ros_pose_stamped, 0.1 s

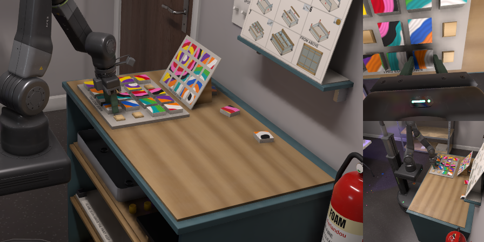R 367 58 39, 18 0 -98, 1 -100 0, 49. Base. Camera -299 -1622 905, 44 78 -45, 89 -45 7
pose: {position: {x: 0.3672, y: 0.0576, z: 0.0388}, orientation: {x: -0.996, y: -0.005, z: -0.090, w: 0.001}}
gripper: {position: 0.0491}
base: {forward: 0.0000, left: 0.0000, turn_left: 0.000}

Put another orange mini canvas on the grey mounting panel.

pose: {position: {x: 0.3665, y: 0.0574, z: 0.0368}, orientation: {x: -0.996, y: -0.005, z: -0.090, w: 0.000}}
gripper: {position: 0.0641}
base: {forward: 0.0000, left: 0.0001, turn_left: 0.000}
